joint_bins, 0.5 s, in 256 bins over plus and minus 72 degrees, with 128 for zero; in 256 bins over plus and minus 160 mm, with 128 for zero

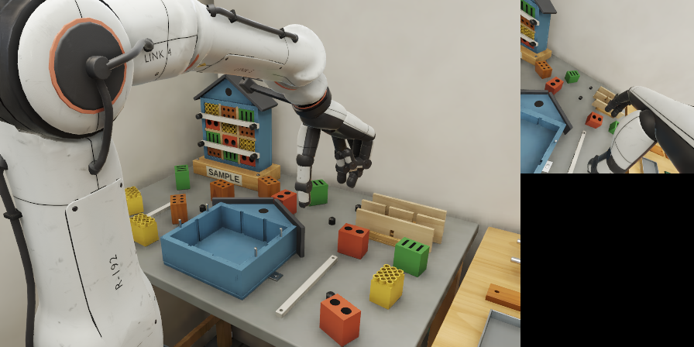R joints -17 -10 113 -27 49 10, 560 137 1018, -1 -1 -100, 100 3 -1, 111, tips 21 1 177, 34 135 178, 9 133 178, -14 57 94, -30 55 85. Torso joints 392. Base. Camera -73 -354 1384, 63 67 -39, 73 -69 -2

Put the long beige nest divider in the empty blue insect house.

135 144 112 139 126 112 131 128 142 128 128 112 128 128 113 128 128 128 128 128 128 128 128 128 128 128
